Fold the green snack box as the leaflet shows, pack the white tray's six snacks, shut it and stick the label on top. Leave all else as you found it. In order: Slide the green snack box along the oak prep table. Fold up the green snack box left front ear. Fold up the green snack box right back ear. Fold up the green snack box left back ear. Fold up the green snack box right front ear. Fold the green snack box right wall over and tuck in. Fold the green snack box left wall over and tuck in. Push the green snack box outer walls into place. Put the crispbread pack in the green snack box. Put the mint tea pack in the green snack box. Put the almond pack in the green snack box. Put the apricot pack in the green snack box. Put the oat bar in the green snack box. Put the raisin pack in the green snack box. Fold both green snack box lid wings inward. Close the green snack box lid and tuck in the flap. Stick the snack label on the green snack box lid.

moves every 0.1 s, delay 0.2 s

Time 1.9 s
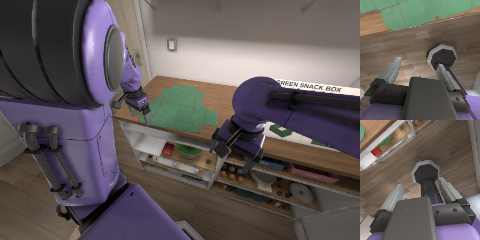C544 R536584296500600500579500439094e551503217 L454594351500600500579500439094e473503278 E538544

hold
R500497500 L500497500
R500491500e500491500 L500491500e500491500
R500482500e500482500 L500482500e500482500
R500473500e500474500 L500473500e500474499
R500467499e500472499 L500467499e500472498
R500468500e500472499 L500468499e500472498
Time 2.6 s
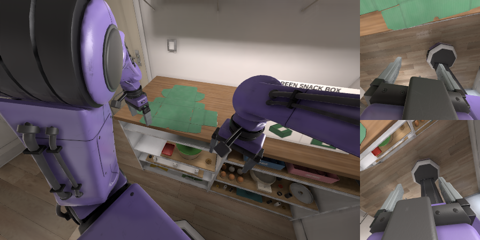C544 R536583296500600500579500439094e551502217 L454593351500600500579500439094e473501277 E538544

R500469500e500472499 L500469500e500472499
R500472500e500472500 L500472500e500472500
R500474500e500472500 L500474500e500472501
R500480500e500473502 L500480500e500473503
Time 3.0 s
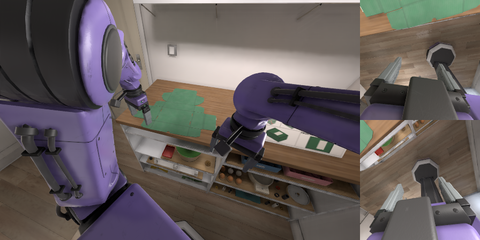C544 R536582296500600500579500439094e551503217 L454592351500600500579500439094e473503277 E538544

L500488500
hold
R500499500
hold
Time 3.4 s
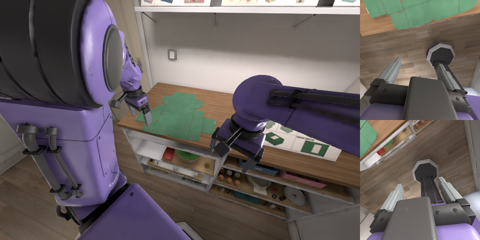C544 R536584296500600500579500439094e551503218 L454594351500600500579500439094e473503278 E538544

hold
hold
hold
E491500
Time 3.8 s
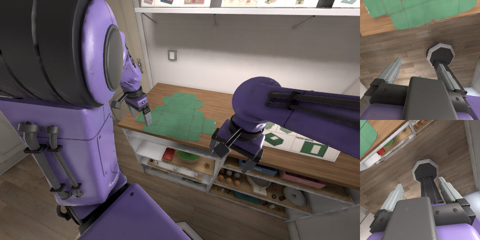C544 R536584296500600500579500439094e551503217 L454594351500600500579500439094e473503278 E538544

E468500
E434499
E399499
E373498
E359498
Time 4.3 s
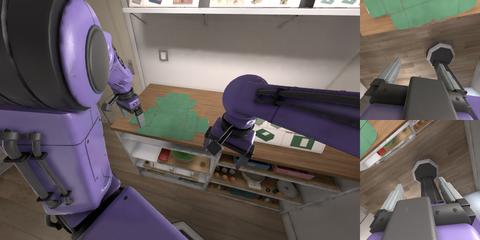C544 R526584301500600500587500451094e552503225 L436594343500600500587500451094e466503273 E529544

E360498
E376498
E406499
E443499
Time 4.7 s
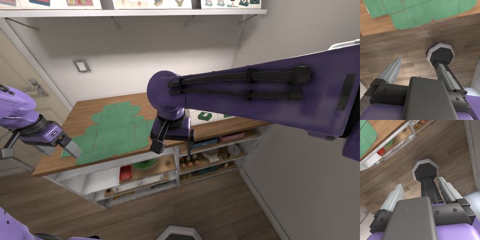C543 R488584304500600500600500499094e547503250 L389594299500600500600500499094e449503251 E501543

hold
hold
hold
hold
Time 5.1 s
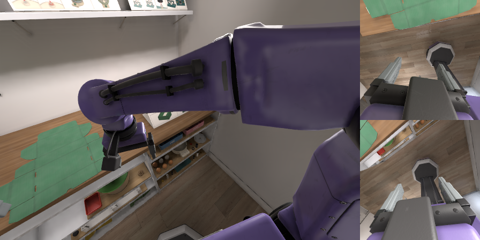C543 R464584297500600500595500530094e537504264 L372594260500600500595500530094e444503234 E483543

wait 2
B501500501
B505500508
B513500520
B522501534
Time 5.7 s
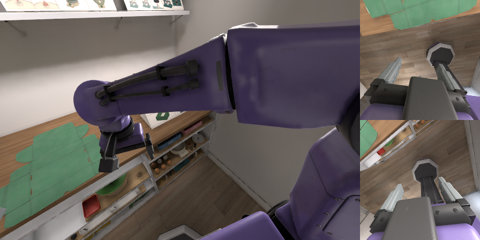C543 R464584296500600500595500531094e537504264 L372594258500600500595500531094e444503233 E482543

L498501502 B530501547
R497501503 B538502558
L498501500 B544503567
B548503575
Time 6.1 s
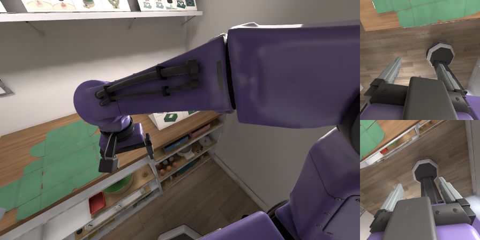C543 R463584296499600500595501532094e537504265 L372594258500600500595500531094e443503234 E482543

B550504577
R499500499 B552504579
B551504578
B549503574
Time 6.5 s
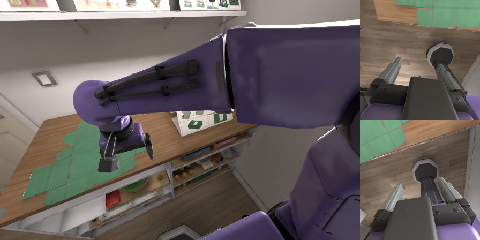C543 R463584296500600500595500531094e534504268 L372594258500600500595500531094e442503234 E482543

B545503568
B540502560
B532502550
B524501537
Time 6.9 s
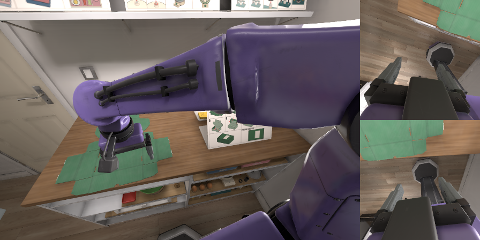C543 R463584296500600500595500531094e537504264 L372594258500600500595500531094e444503233 E482543

L502499499 B516501524
R502499498
R503499499
hold
